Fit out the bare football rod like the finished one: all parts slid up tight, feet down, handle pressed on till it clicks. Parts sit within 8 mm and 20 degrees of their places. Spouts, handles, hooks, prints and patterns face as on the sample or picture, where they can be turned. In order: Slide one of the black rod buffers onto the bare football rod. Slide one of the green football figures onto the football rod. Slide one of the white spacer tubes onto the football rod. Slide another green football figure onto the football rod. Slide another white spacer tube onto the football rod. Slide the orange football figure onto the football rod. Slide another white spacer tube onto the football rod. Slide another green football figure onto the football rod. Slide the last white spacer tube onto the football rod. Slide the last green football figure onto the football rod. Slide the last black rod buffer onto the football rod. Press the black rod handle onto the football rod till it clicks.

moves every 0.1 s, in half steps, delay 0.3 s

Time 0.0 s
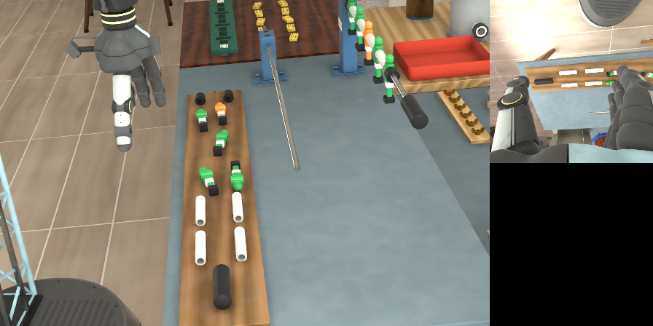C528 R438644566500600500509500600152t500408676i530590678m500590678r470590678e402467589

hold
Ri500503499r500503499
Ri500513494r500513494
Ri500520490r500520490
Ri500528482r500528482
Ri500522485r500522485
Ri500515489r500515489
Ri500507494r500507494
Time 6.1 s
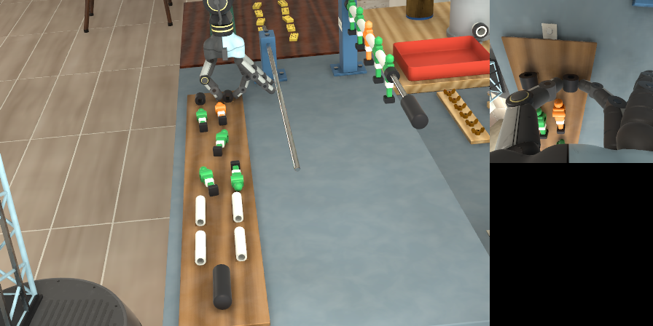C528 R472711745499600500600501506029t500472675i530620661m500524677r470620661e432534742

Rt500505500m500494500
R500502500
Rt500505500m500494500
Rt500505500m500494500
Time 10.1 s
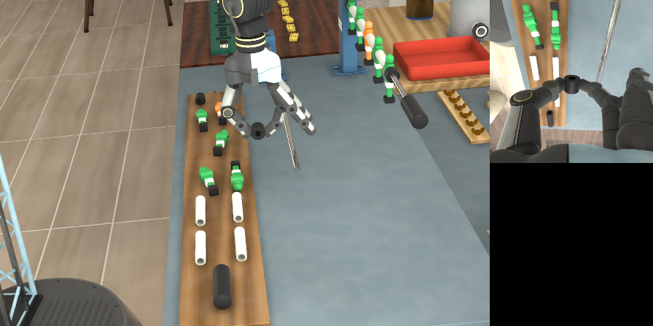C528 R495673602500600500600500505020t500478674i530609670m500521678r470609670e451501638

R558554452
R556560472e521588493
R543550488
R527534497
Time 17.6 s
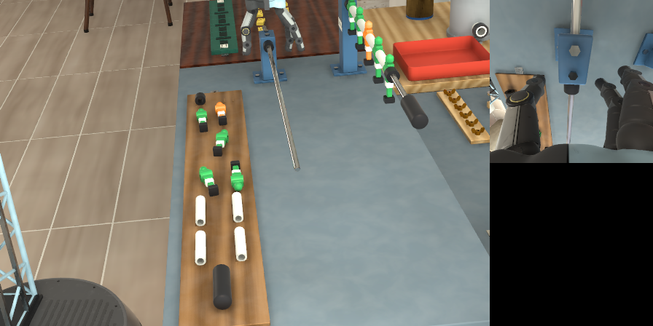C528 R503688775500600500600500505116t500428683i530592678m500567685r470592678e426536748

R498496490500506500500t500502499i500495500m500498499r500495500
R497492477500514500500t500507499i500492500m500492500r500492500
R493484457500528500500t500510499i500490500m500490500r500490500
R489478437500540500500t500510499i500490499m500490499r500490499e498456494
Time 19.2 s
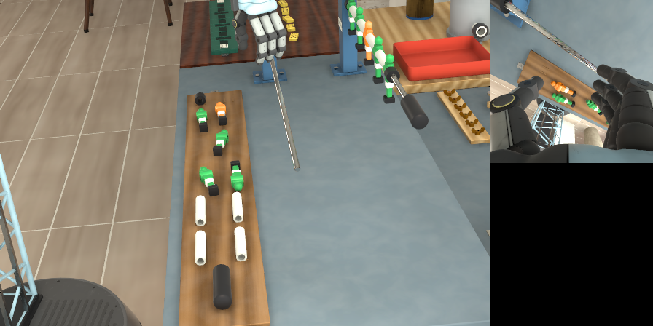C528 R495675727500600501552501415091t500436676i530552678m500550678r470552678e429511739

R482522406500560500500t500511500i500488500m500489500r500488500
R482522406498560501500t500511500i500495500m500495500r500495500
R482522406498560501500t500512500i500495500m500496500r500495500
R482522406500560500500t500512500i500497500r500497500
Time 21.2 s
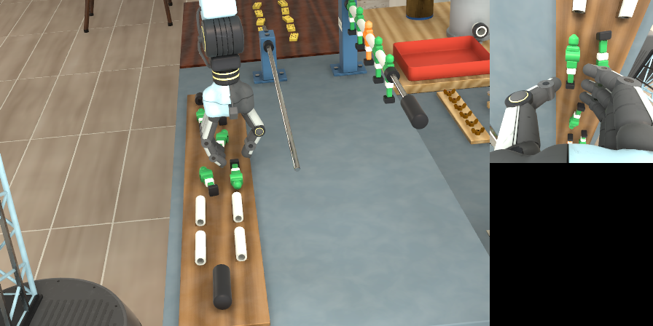C528 R478702637500600500400500492037t500469676i530529678m500529678r470529678e458532690

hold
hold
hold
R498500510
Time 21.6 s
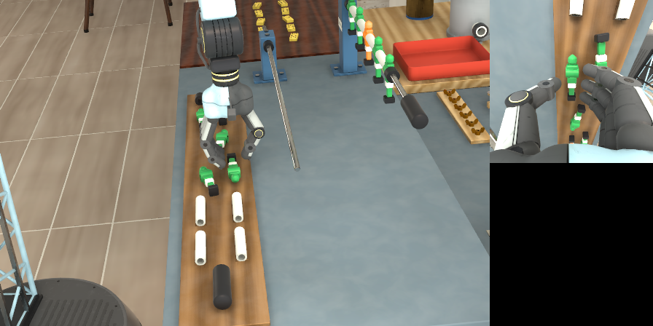C528 R478702636500600500400500493037t500469676i530529678m500529678r470529678e458532689

R496500521500498500500e495500519
R492500534500496500500
R488500540500496500500
R491500534500496500500
R494500526
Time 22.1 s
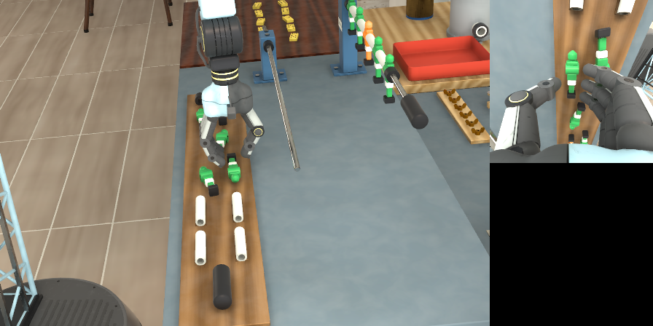C528 R477702639500600500400500492037t500469676i530529678m500529678r470529678e458532691

R495500515
hold
hold
hold
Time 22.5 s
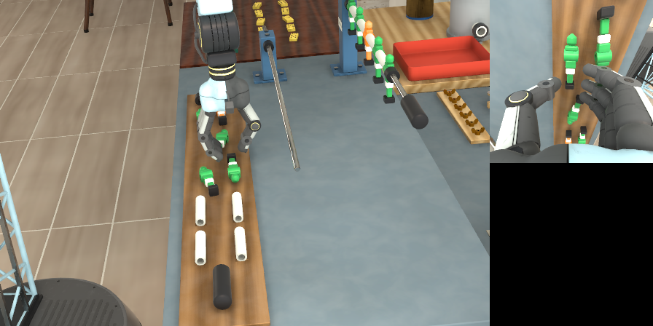C528 R476702646500600500400500490037t500469676i530529678m500529678r470529678e457530695

hold
hold
hold
R500508500t500503500i500496500m500497500r500496500
R500520500t500504499i500498500m500498500r500498500
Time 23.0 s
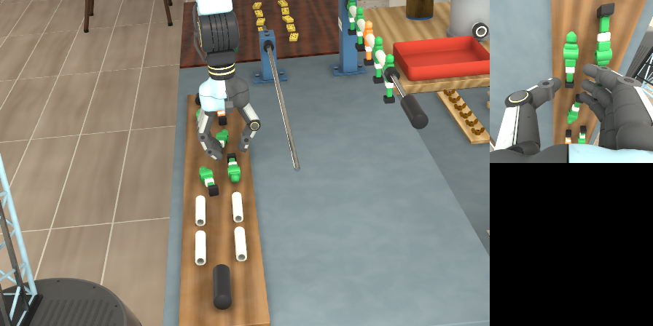C528 R476702646500600500400500490037t500469676i530529678m500529678r470529678e456530696

R500536500t500517495i500491498m500491498r500491498e505534496
R502544499t500502500i500498500m500498500r500498500e504544500
R503536501t500505499i500496499m500497499r500496499e504536498
R501522502t500514495i500491498m500491498r500491498
Rt500497502i500501501m500500501r500501501
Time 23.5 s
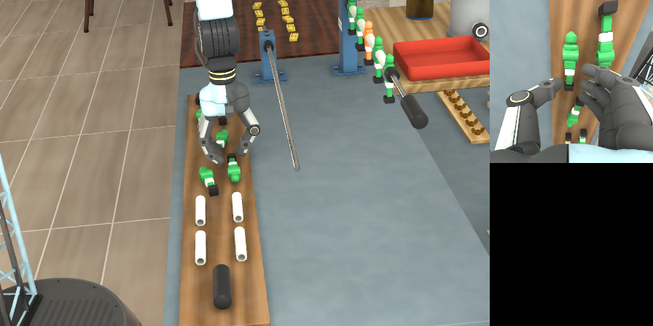C528 R476707646500600500400500490029t500474675i530526678m500526678r470526678e457534695

Ri500503501r500503501
Rt500490503r500505501
Rt500494501r500502500
Rt500501500i500498500m500498500r500498500
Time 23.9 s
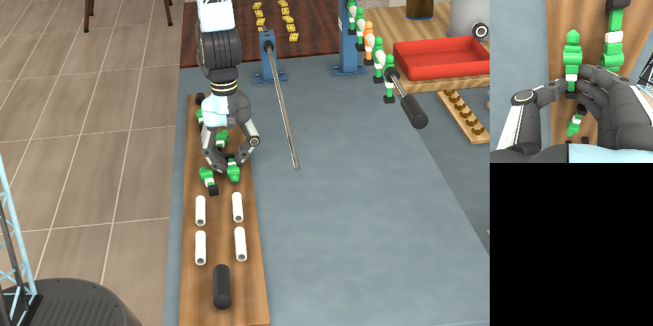C528 R476712646500600500400500490014t500482673i530520677m500519676r470520677e458539695

R500502500t500504500i500495500m500495500r500495500
hold
Rt500504500i500495500m500495500r500495500
Rt500504500i500495500m500495500r500495500
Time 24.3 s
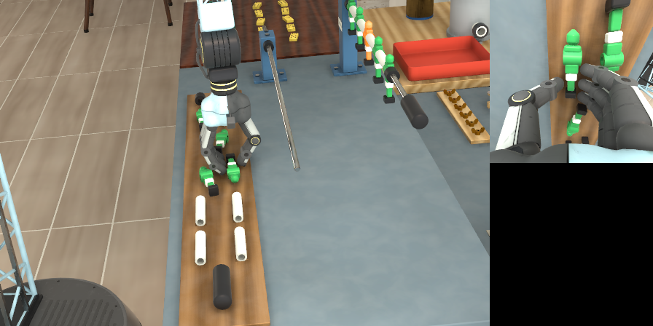C528 R476712646500600500400500490026t500474676i530524678m500523678r470524678e458539695

Rt500504500i500495500m500495500r500495500
Rt500505500i500495500m500495500r500495500
Rt500499500i500500499m500495500r500501500
R497504499i500501500m500495500r500501500
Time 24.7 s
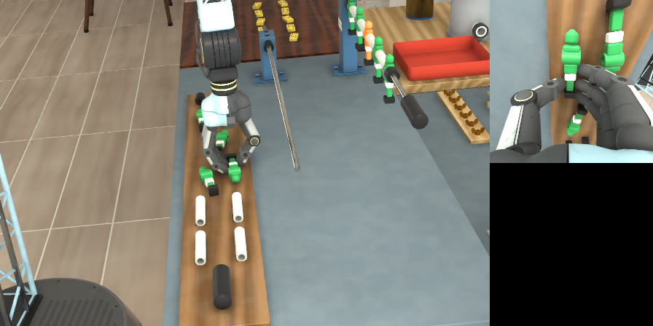C528 R476712646500600500400500490016t500478676i530518678m500517678r470518678e458539695

Rt500501500i500499500m500499500r500498500
Rt500518493i500490497m500492496r500490496
Rt500533484i500481493m500485493r500481493
R499502498t500543474i500476489m500478489r500476489
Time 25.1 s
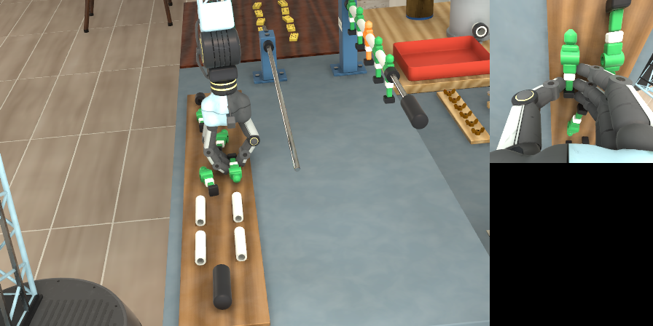C528 R476712646500600500400500490011t500478676i530517678m500512679r470517678e458539694

R498496496500498500500t500541475m500478489
R501488491500496500500t500540476
R504474474499486498500
R507464454498474496500r500476489e501478491
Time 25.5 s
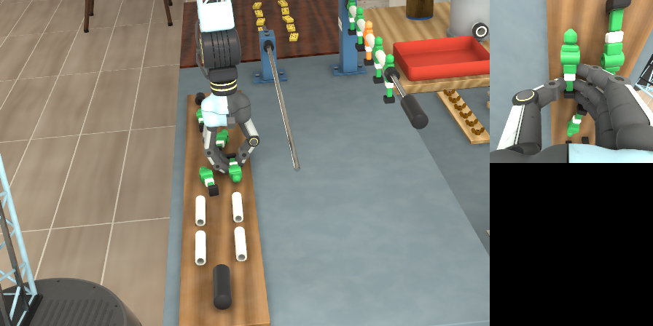C528 R476712646500600500400500490007t500481675i530515678m500511678r470515678e458539694

R511460428497460493500e500492496
R513462408496450491500e505500481
R516466393496444491500e509506466
R517472385494442490500e512514456
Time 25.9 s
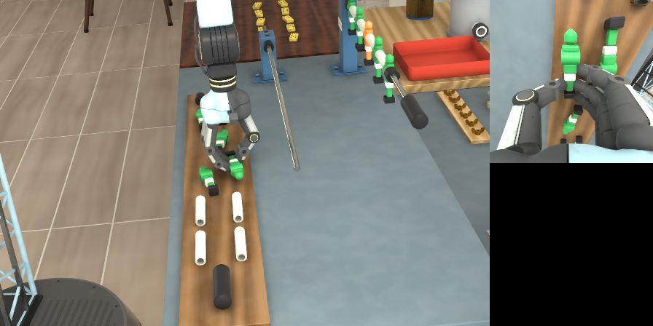C528 R476707641501600499402501480007t500481675i530515678m500511678r470516678e458536693

R518476382492440490500e512522451
R517478380489438489500e511526450
R516478378489436489500e511532448
R519478379487436490500e509532449
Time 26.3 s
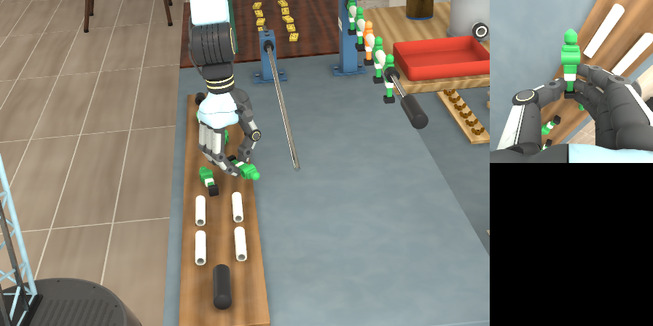C528 R480700619509600498418506443007t500481675i530515678m500511678r470516678e459537687

R529478393485438491500e507536456
R543480412485440491500e505532465
R558480443485444491500
R565488468486450493500
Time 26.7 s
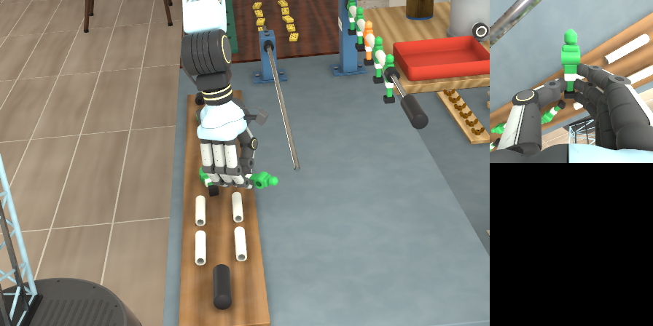C528 R483695594517599496453504412007t500481675i530515678m500511678r470516678e462543675

R559488490489464494500e498516512
R541494500491478495500e498518516
R523496503495488498500
hold
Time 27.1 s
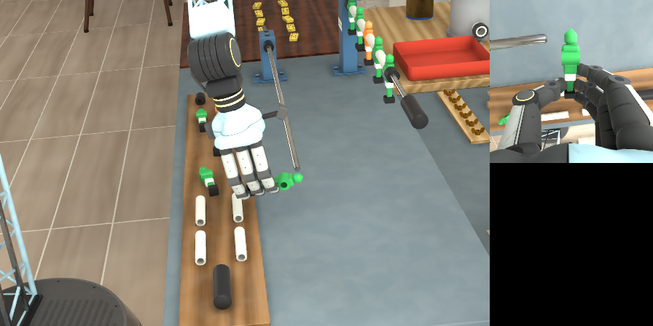C528 R495691580524597495492496400007t500481675i530515678m500511678r470516678e462548670

R500500500499500498500t500539478i500476489
hold
hold
hold
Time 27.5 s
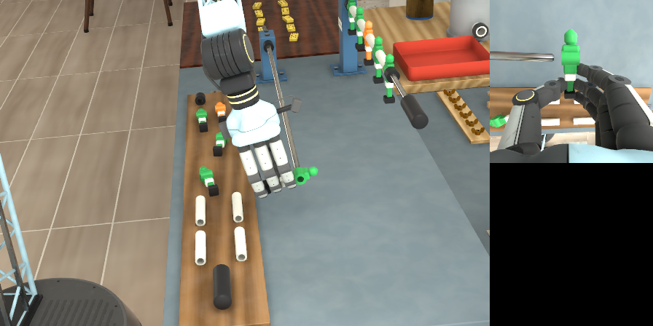C528 R501690580525596494503492400007t500481675i530515678m500511678r470516678e462551672

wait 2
R499500503
R500500504
R499498509502498499500
R499498513m500477488
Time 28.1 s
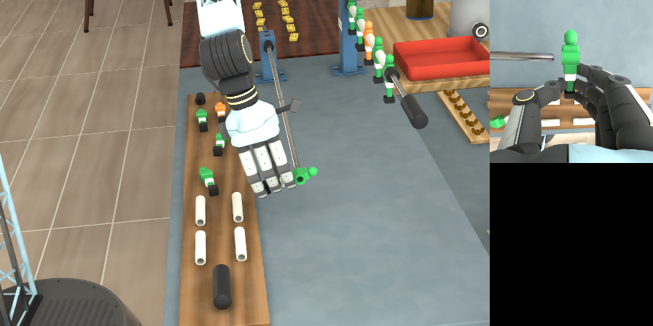C528 R501690580526596493503492400007t500481675i530515678m500511678r470516678e462551672

R497500519500498500500
R497500525
R497498529500496500500
R498500536500494500500e496498528
